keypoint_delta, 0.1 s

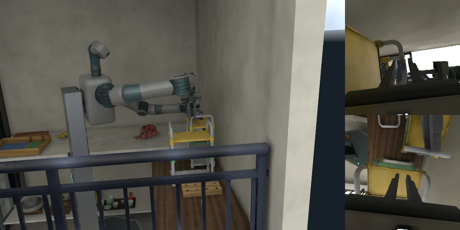R 104 564 1905, 5 100 1, 100 -5 8, 22. L 171 587 2017, 40 1 -92, 0 -100 -1, 36. Base. Camera 972, -1 27 96, 100 5 0

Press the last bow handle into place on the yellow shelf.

R500500500499500501499500501 L471491531506514500506513507 B500500500
